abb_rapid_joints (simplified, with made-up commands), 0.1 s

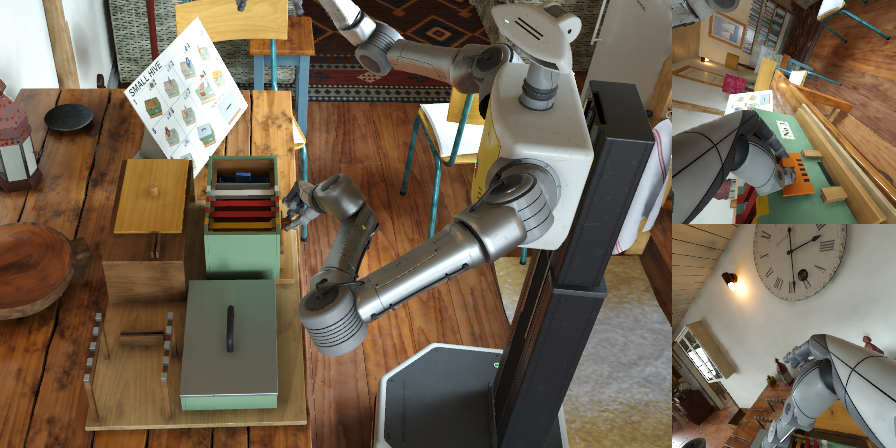R joints 51 49 7 87 -77 77 -142, 604 -223 571, -15 92 -37, 96 23 18, 104, tips 9 -10 133, 25 112 135, 7 113 135, -11 113 131. L joints 58 41 -84 129 13 -60 23, 533 -23 131, 55 6 -83, -16 99 -4, 3, tips 17 -38 134, 17 -65 135, 7 -49 68, -11 -46 60. Torso joints 716. Base. Camera 381 1365 1379, 2 -75 -67, -99 -9 6
T_ROB_R: MoveAbsJ [50.9,49.2,6.8,87.3,-76.7,77.0,-142.0], v10, fine, tool0;
T_ROB_R: g_MoveTo 103.7;
T_ROB_R: Set_thumb [8.8,-10.0,133.1];
T_ROB_R: Set_index [24.9,112.2,134.9];
T_ROB_R: Set_middle [6.5,112.7,135.3];
T_ROB_R: Set_ring [-11.4,113.1,131.3];
T_ROB_L: MoveAbsJ [58.3,41.4,-84.0,128.6,13.3,-59.6,23.4], v10, fine, tool0;
T_ROB_L: g_MoveTo 2.5;
T_ROB_L: Set_thumb [16.5,-38.0,133.9];
T_ROB_L: Set_index [17.3,-65.0,135.3];
T_ROB_L: Set_middle [7.4,-48.5,68.2];
T_ROB_L: Set_ring [-11.1,-46.5,60.0];
Set_torso [715.9];
Set_base [0.0,0.0,0.0];

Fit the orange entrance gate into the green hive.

T_ROB_L: MoveAbsJ [59.2,40.2,-85.4,128.0,12.3,-62.2,22.4], v60, fine, tool0;
T_ROB_L: g_MoveTo 0.6;
T_ROB_L: Set_thumb [17.5,-51.2,130.0];
T_ROB_L: Set_index [18.9,-52.0,130.5];
T_ROB_L: Set_middle [7.4,-48.6,68.3];
T_ROB_L: Set_ring [-11.1,-46.2,59.8];
Set_base [-0.1,0.2,0.0];
